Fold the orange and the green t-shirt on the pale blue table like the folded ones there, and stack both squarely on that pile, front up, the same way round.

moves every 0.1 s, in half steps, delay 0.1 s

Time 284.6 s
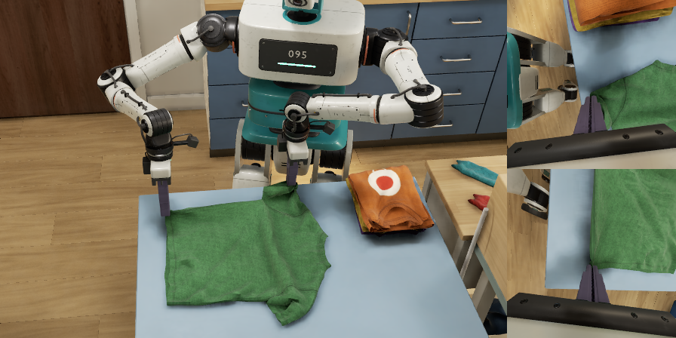C541 R451799543502598483511482402002e413749619 L535796572499600507512507401002e606712546

R497508512 L494514527504502499500
R496508509 L492512525504500501500
R496508507 L492512525504500501500
R496506507 L494512525504500501500
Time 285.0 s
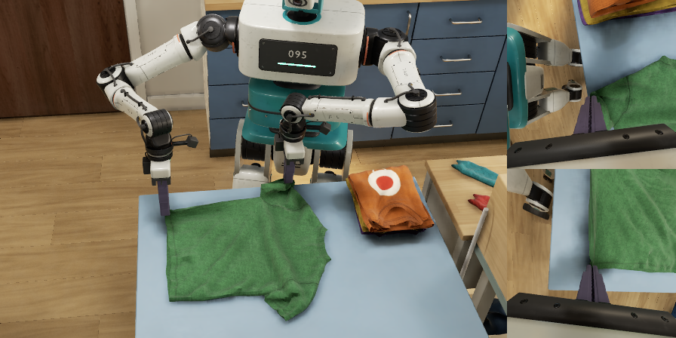C541 R451801546502598483511483402002e412749621 L534799578499599510512510401002e603714545

R497504505 L493510523504500501500
R499502504 L493506521504500501500
R500502502 L494504517504500501500
L495502511
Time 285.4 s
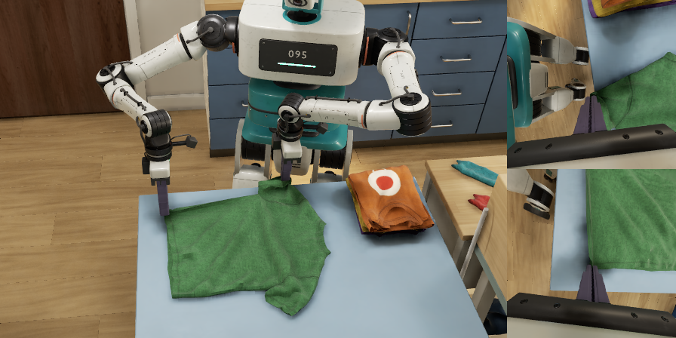C541 R450802547502599483512483402002e411748623 L532801583498599513512513402002e600717545

L499500504
hold
hold
hold
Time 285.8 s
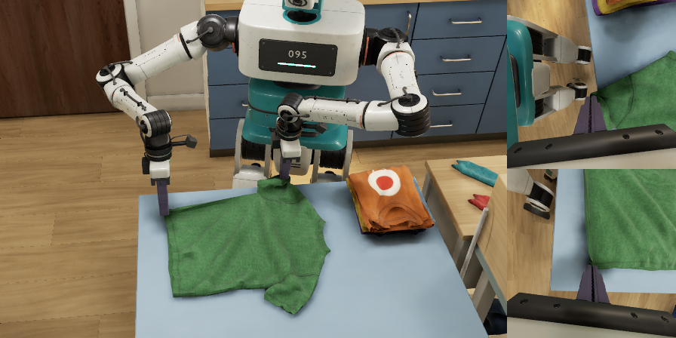C541 R450802547502599483512483402002e411748623 L531801584498599514511514402002e600717545

R497502512
R497502522 L500502500
R496502526
R499502524 L500504500
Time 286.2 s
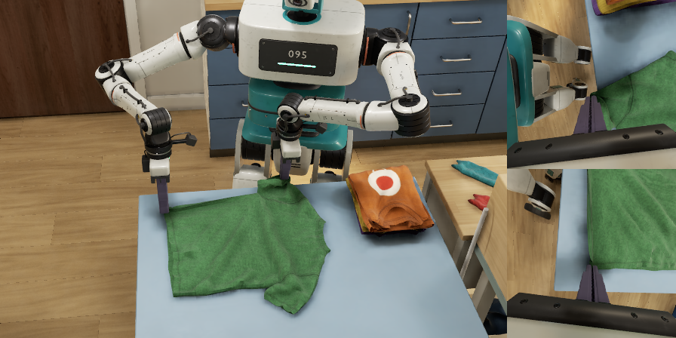C541 R449803550502598483512483402002e410747625 L531801584498599514512514402002e600717545

R497502524
R496502526 L500502500
R498502526 L500502502
R499502522
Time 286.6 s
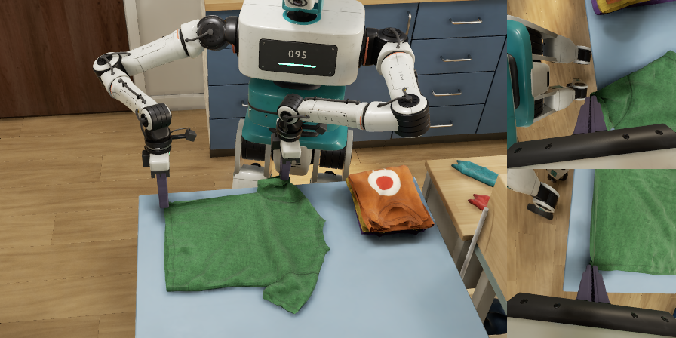C541 R449803556502598483512483402002e408744630 L531802584498599514511514402002e600718545

R499502514
hold
hold
hold
R500492500502500500500 L492488498
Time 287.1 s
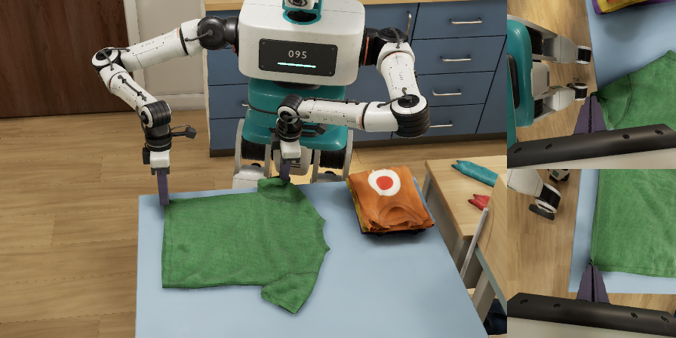C541 R449804558502599483511483402002e407742633 L531802584498599514511514402002e599718545

R498486500504500499500 L486476497498500500500
R498484498506500499500 L484472498
R498484498508500502500 L484470498498500498500
R500484498508500502500 L484470496497500497500
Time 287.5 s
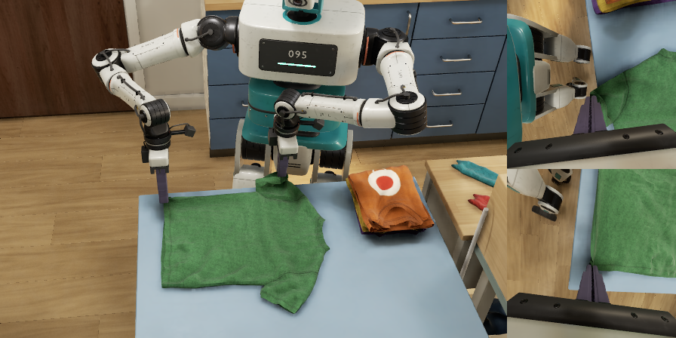C541 R448801558502599485511485402002e408742631 L529798584498599513511513401002e597715545

R500486498506500501500 L486472497
R499486496506500501500 L488470491500500502500
R500486492506500499500 L488468481499500504500
R501486486506500499500 L491470469499500504500
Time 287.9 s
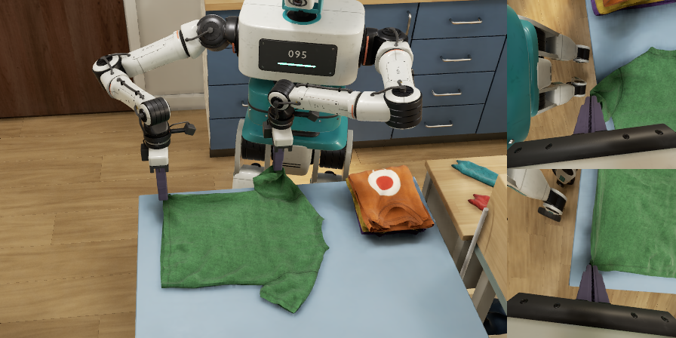C541 R448798557501600490512490401002e409744627 L526791583499599511512511401002e595712546

R502486482506500501500 L491470461
R501486480506500501500 L494472454500500502500e518486500
R501488480506500501500 L496478454499500504500e520486501
R502492482506500501500e509498469 L498484456
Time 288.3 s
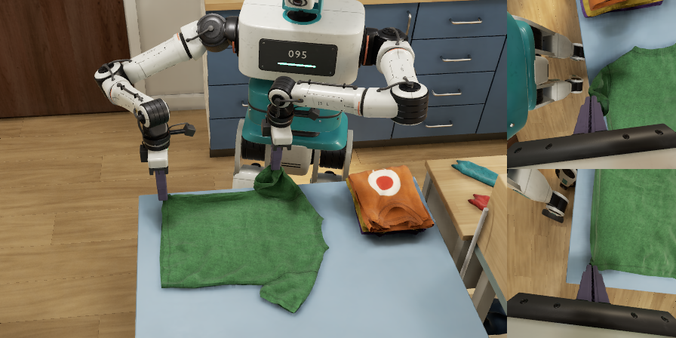C541 R449795554501600495512495401002e411746620 L524785575497599511511511401002e598709546

R502494482506500501500e507494469 L500486457501500504500
R500494482506500501500e506492473 L502488455
R500494482506500501500e509492471 L502490455502498502500
R502496482506500501500e511494472 L502492455501498504500
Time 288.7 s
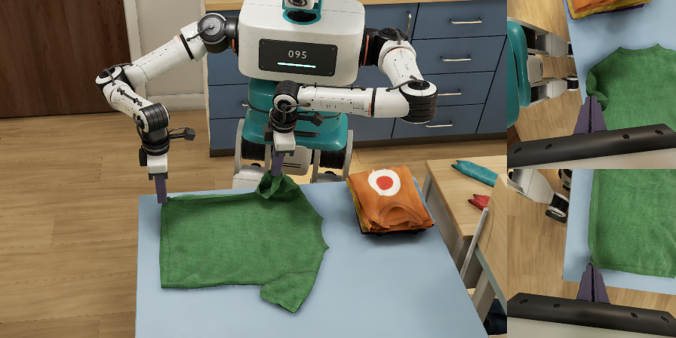C541 R449793550500600500512500401002e413745613 L524781565494599511511512401002e602708546

R502498482506500499500e511492472 L504492456503500505500
R502496484508500502500e511492472 L504494456
R502498484508500502500e511490472 L502498457502500502500
R502500482506500501500e510490474 L502502457501500504500
